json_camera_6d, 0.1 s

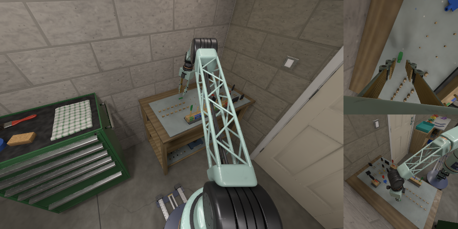R 108 -231 1321, -14 73 66, 74 52 -42, 39. Base. Camera 860, 0 -72 -70
{"arm": {"position": [0.108, -0.231, 1.321], "rotation": [0.659, -0.431, 0.616, 0.739, 0.523, -0.424], "gripper": 0.039}, "base": [0.000, 0.000, 0.000]}

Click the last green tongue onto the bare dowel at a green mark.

{"arm": {"position": [0.097, -0.221, 1.336], "rotation": [0.707, -0.322, 0.629, 0.684, 0.536, -0.494], "gripper": 0.039}, "base": [0.000, 0.000, 0.000]}
